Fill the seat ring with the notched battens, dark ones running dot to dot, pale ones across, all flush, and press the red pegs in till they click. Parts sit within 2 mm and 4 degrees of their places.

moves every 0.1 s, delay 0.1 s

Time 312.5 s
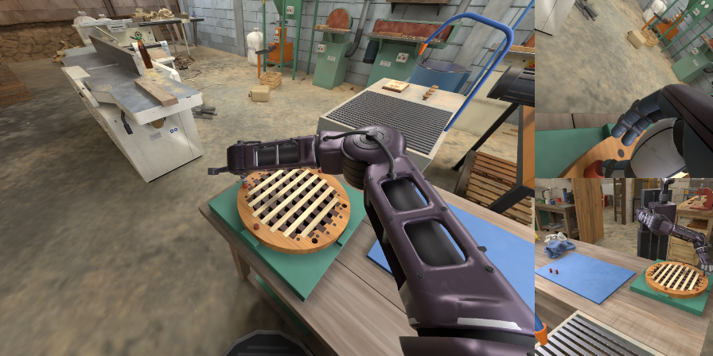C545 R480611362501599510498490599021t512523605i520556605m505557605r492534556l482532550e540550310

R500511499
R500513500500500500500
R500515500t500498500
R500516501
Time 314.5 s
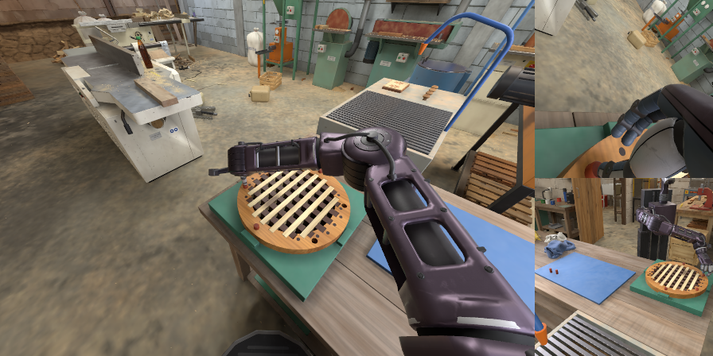C545 R480612362501599510498490599024t513520605i520556605m505557605r492534556l482532550e541551309

R499500490e503495499
R499502490
R499506493
R499509496t499504500i500495500m500495500
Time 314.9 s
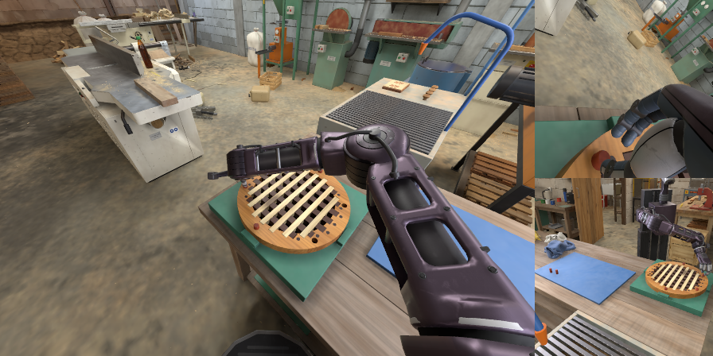C545 R480613359501599511498489599022t513522604i520556605m505557605r492534556l482532550e542550309

R499511498
R499509498t500504500i500495500m500495500
Rt500499500i500495500m500495500
Ri500495500m500495500
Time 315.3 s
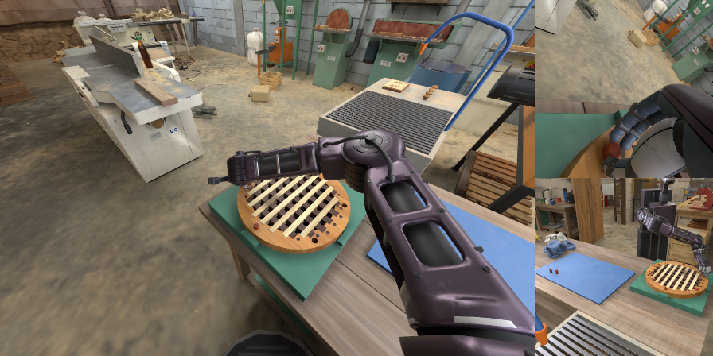C545 R480616358501599510498490599013t512525604i520550605m505550605r492534556l482532550e541552310

R500501500i500498500m500495500
Ri500500499m500495500
Rm500495500
Rt500503499i499497499m500499499
Rt500507499i499495499m499498498r500500498l500500498
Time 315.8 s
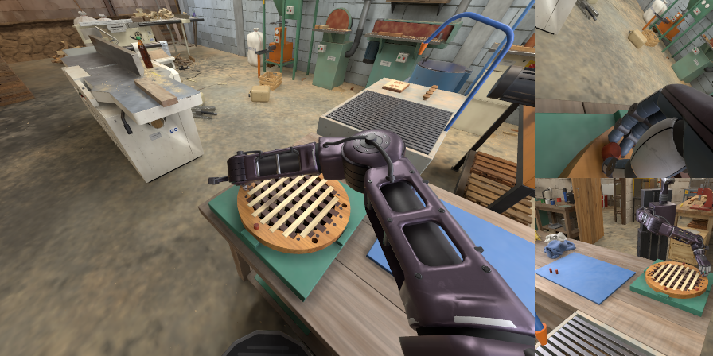C545 R480616358501599510498490599010t512525604i520549605m505546605r492534555l482532550e541552309

R499499499
R499498499t500505499r500500497
R499497499m500498499l501500498
hold
Rt501505499r500500498l500501498
